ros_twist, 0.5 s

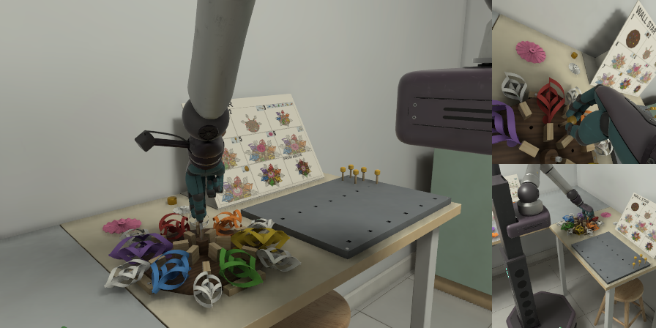R 542 176 57, 0 0 -100, 87 -50 0, 8, tips 15 36 124, 24 59 125, 6 60 125, -10 43 56, -22 42 51. Base. Camera -92 581 339, 74 -62 -24, -65 -76 -3

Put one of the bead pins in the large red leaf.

twist: {linear: {x: 0.000, y: 0.001, z: -0.017}, angular: {x: 0.00, y: 0.00, z: 0.00}}
gripper: {position: 0.000}
thumb: {thumb_x: 0.000, thumb_y: 0.000, thumb_z: 0.000}
index: {index_x: 0.000, index_y: 0.000, index_z: 0.000}
middle: {middle_x: 0.000, middle_y: 0.000, middle_z: 0.000}
ring: {ring_x: 0.000, ring_y: 0.000, ring_z: 0.000}
little: {little_x: 0.000, little_y: 0.000, little_z: 0.000}
cmd_vel: {linear: {x: 0.000, y: 0.000}, angular: {z: 0.000}}
